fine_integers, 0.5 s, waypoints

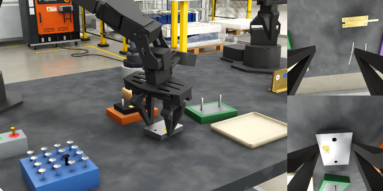R 426 -122 817, -10 18 -98, -93 -37 3, 50. L 355 256 972, -1 4 -100, 0 100 4, 66. Camera 1015 -413 1102, -87 38 -31, 40 92 -1
42624,-12160,81728,-25091,17090,2793,4981,35501,25575,97250,-69,-31271,-586,6600

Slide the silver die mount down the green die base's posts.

42391,-7696,88728,-23725,18515,2481,4587,35481,25608,97242,38,-31269,-690,6600
